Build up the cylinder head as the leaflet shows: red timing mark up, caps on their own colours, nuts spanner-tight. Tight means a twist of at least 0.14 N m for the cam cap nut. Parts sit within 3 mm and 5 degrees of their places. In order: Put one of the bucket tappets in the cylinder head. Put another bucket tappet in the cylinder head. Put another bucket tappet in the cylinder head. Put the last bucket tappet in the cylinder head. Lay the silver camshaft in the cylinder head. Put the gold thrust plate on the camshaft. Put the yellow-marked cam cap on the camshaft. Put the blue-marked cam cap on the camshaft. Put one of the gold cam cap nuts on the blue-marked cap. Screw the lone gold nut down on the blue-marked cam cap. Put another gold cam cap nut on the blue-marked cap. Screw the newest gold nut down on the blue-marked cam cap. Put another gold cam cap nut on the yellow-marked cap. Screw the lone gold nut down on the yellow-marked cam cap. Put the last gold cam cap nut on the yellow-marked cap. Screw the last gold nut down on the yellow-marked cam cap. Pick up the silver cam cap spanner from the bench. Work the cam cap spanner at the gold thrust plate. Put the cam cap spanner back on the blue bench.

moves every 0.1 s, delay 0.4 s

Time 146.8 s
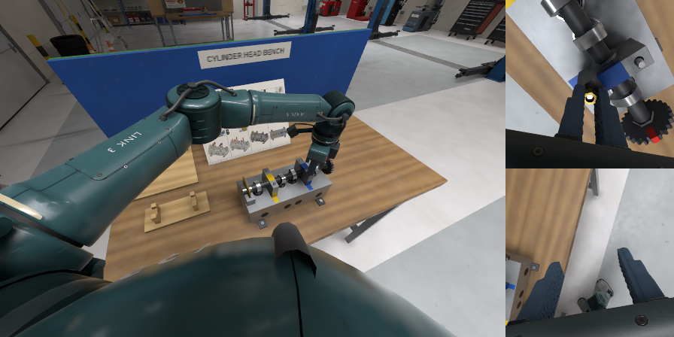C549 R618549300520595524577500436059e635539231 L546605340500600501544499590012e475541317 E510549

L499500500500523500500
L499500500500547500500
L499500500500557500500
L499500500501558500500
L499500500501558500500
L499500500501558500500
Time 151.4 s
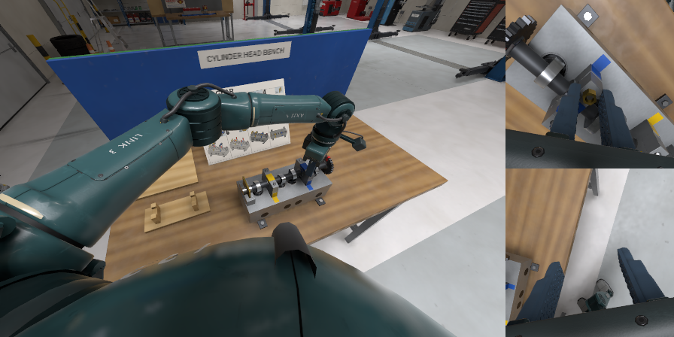C549 R618549300520595524577500436059e635539231 L545605340500600501451501413021e475542317 E510549

L500500500499440500500
L500500500499439500500
L500500500500439500500
L500500500500440500500
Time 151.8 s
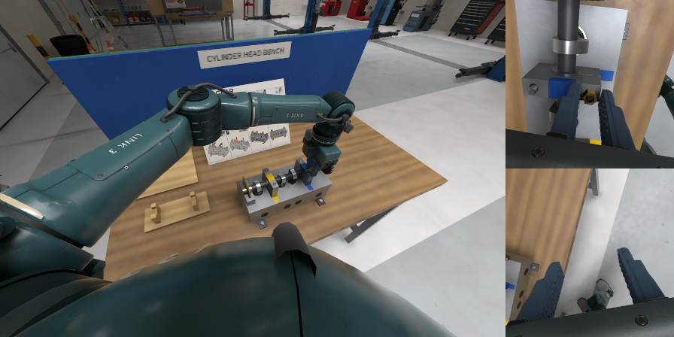C549 R618549300520595524577500436059e635539231 L545605340500600501536501407021e475542317 E510549

L500500500500440500500
L500500500499439500500
L500500500499440500500
L500500500499440500500
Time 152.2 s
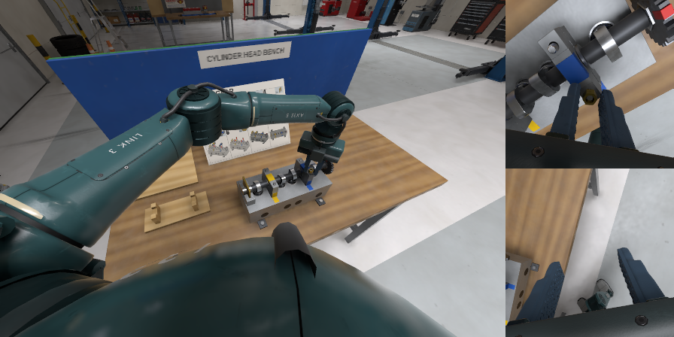C549 R618549300520595524577500436059e635539231 L546605340500600501595500467021e475542317 E510549

L499500500500440501500
L500500500500439501500
L500500500500453500500
L500500500500476500500
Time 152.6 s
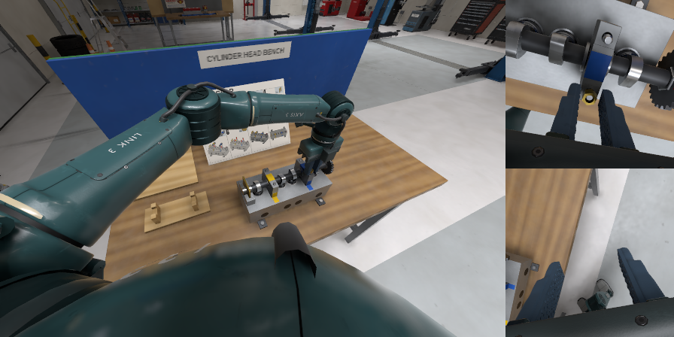C549 R618549300520595524577500436059e635539231 L545605340501600500580499560021e475542317 E510549

L500500500500493500500
hold
L500500500
L500500500500500500479
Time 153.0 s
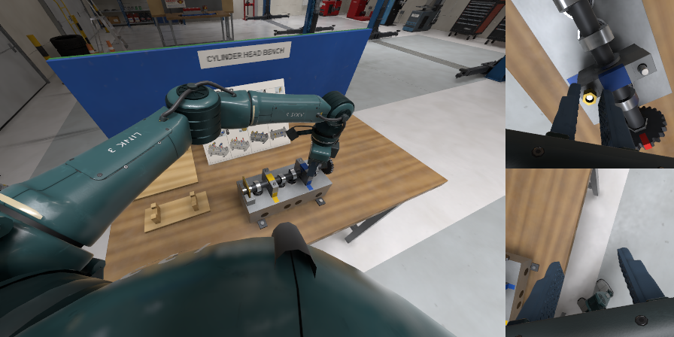C549 R618549300520595524577500436059e635539231 L545605340500600501529499596021e475541317 E510549

hold
hold
hold
L500500500500513500500
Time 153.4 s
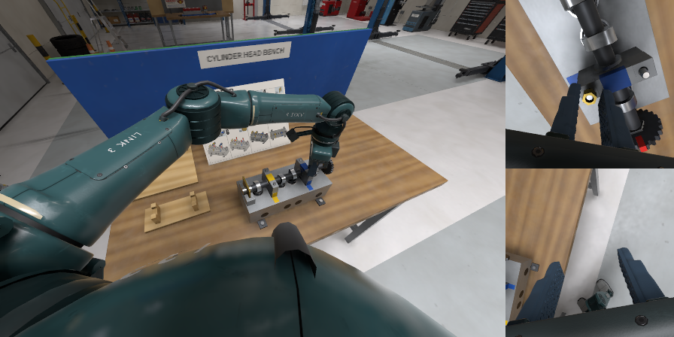C549 R618549300520595524577500436059e635539231 L545605340500600501527499596021e475541317 E510549

L500500500500537500500
L500500500500554500500
L500500500500559500500
L500500500500560500500
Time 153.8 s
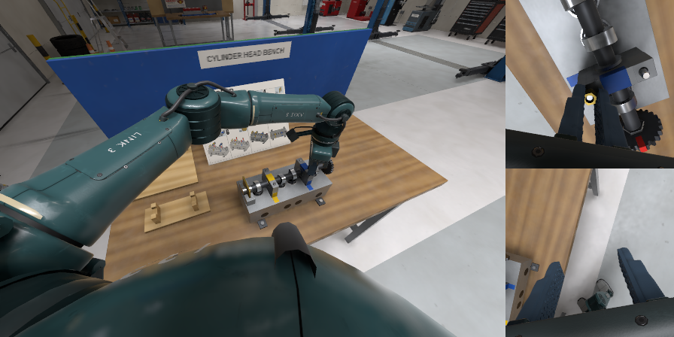C549 R618549300520595524577500436059e635539231 L545605340500600501528499596012e475541317 E510549

L500500500501561500500
L500500500501561500500
L500500500500560500500
L500500500500560500500
